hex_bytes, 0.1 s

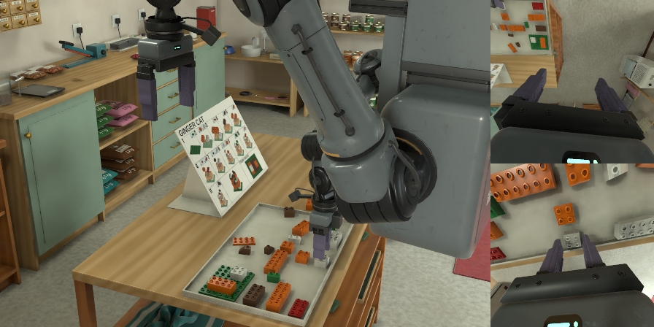R 204 781 1302, 0 100 0, 41 0 91, 38. L -136 298 991, 0 100 0, -53 0 -85, 94. Base. Camera 831, 0 38 92, 100 0 0

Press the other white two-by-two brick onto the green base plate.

7FF7FE859800800800975800800800800800800000800800800
